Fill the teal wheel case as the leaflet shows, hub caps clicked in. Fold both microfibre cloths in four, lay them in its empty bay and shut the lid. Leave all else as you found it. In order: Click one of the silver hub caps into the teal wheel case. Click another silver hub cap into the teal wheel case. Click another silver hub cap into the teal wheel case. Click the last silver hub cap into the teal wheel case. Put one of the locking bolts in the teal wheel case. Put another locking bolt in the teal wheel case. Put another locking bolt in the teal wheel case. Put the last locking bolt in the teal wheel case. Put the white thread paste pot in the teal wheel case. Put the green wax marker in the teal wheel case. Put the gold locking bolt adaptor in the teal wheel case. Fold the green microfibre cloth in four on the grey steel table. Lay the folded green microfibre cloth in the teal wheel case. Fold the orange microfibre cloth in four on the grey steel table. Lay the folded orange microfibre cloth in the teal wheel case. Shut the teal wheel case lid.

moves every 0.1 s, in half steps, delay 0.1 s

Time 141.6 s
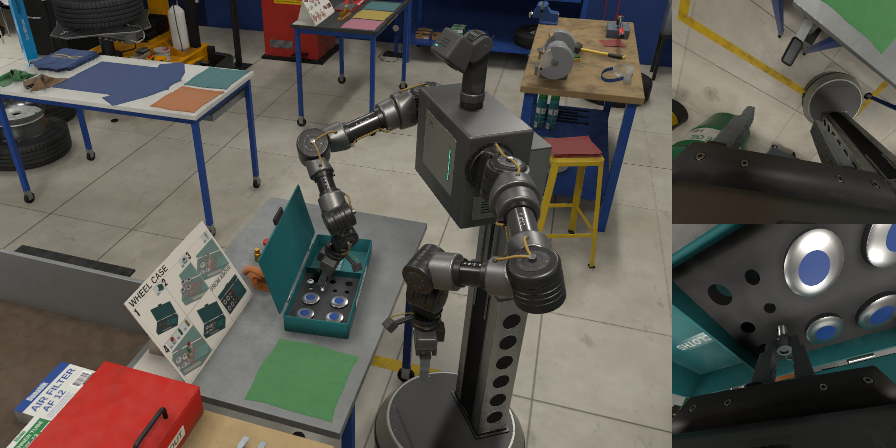C533 R484815655468594513464501407020e480710684 L548775524500600500502500600079e594686491

R502508501
R500506500
R500506500
R500508500
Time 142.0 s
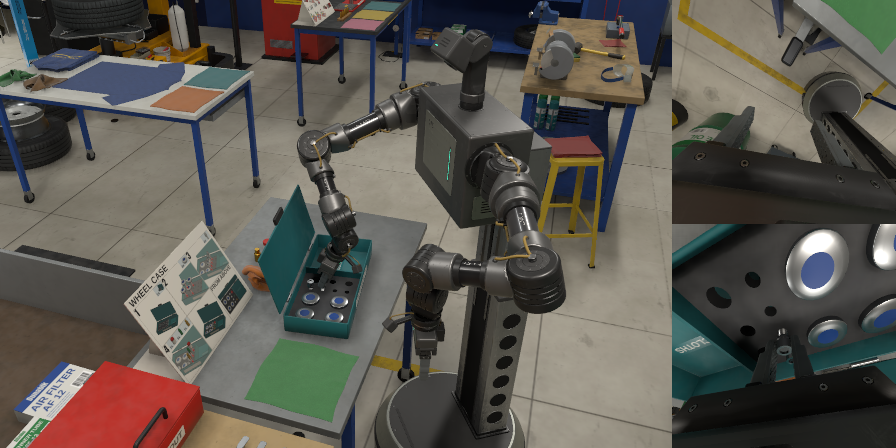C533 R484816655468594513464501407020e481711684 L548775524500600500502500600079e594686491

R500508500
R500508500
R500508500
R500508500
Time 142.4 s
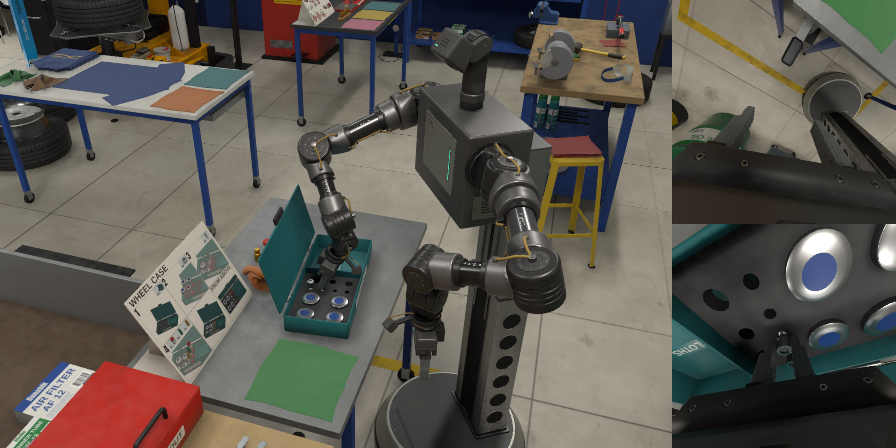C533 R484818655468594513464501407020e481712684 L548775524500600500502500600079e594686491

R500500500
hold
hold
hold
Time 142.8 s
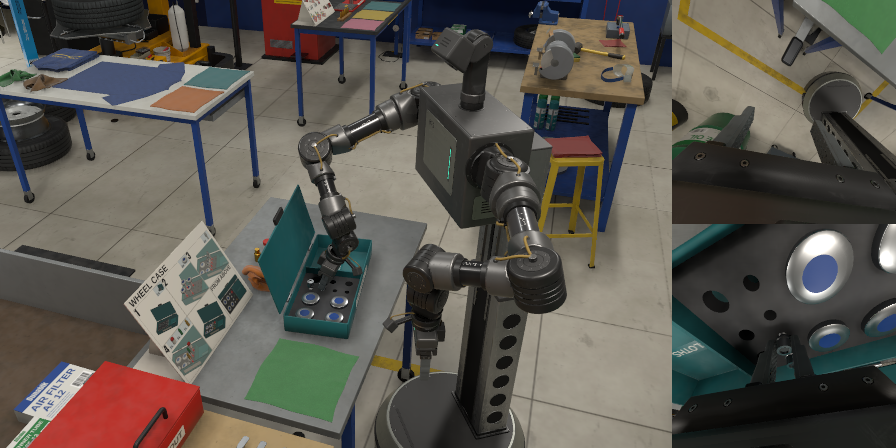C533 R484818655468594513464501407020e481712684 L548775524500600500502500600079e594686491

hold
hold
R500500500500500500510
hold
hold
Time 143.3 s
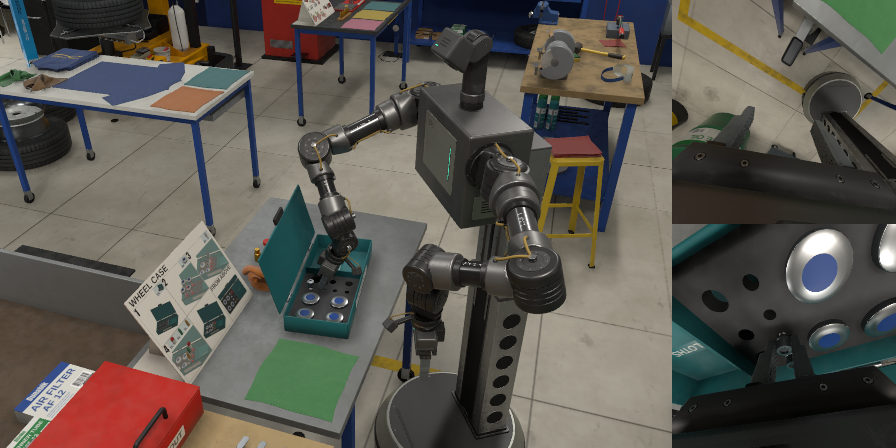C533 R484818655468594513464501407021e481712684 L548775524500600500502500600079e594686491

hold
hold
hold
R507474498
R515450501498502499500
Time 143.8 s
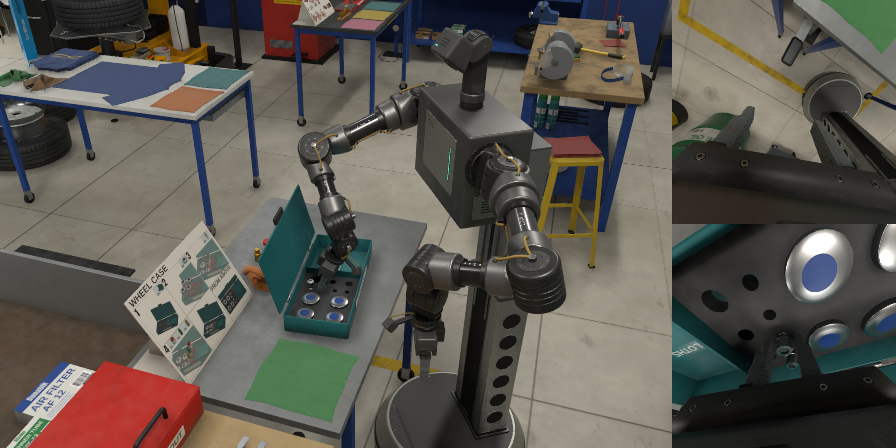C533 R484818655468594513464501407030e481712684 L548775524500600500502500600079e594686491

R520438522495510496500
R523442553494518494500
R523454583490528492500
R521470601489534490500
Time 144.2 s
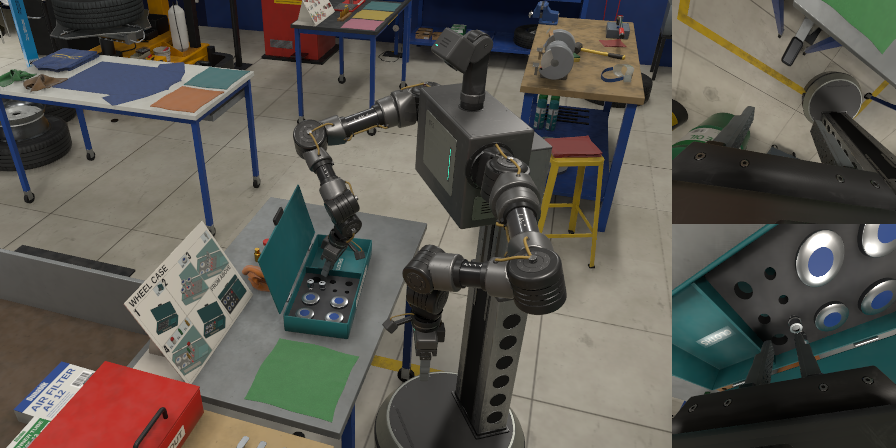C533 R489806661471595512456498410030e478705689 L548775523500600500502500600079e594686491

R521480612487536489500
R519482611487536489500
R518488596490538492500
R515490582493540495500
